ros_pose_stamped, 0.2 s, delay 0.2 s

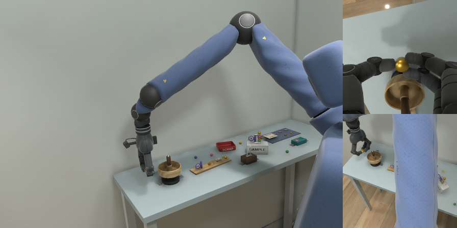R 744 107 919, 0 0 -100, 84 -55 0, 14, tips 0 -19 158, 15 18 159, -15 17 159. Camera -82 794 1505, 66 -68 -30, -73 -67 -8
pose: {position: {x: 0.7444, y: 0.1070, z: 0.9193}, orientation: {x: 0.880, y: 0.474, z: -0.001, w: 0.000}}
gripper: {position: 0.0137}
thumb: {thumb_x: 0.0000, thumb_y: -0.0186, thumb_z: 0.1583}
index: {index_x: 0.0152, index_y: 0.0181, index_z: 0.1594}
middle: {middle_x: -0.0152, middle_y: 0.0170, middle_z: 0.1593}

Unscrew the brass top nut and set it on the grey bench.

pose: {position: {x: 0.7512, y: 0.1198, z: 0.8573}, orientation: {x: 0.889, y: 0.458, z: 0.005, w: -0.003}}
gripper: {position: 0.0006}
thumb: {thumb_x: 0.0000, thumb_y: -0.0113, thumb_z: 0.1549}
index: {index_x: 0.0152, index_y: 0.0111, index_z: 0.1558}
middle: {middle_x: -0.0152, middle_y: 0.0120, middle_z: 0.1563}
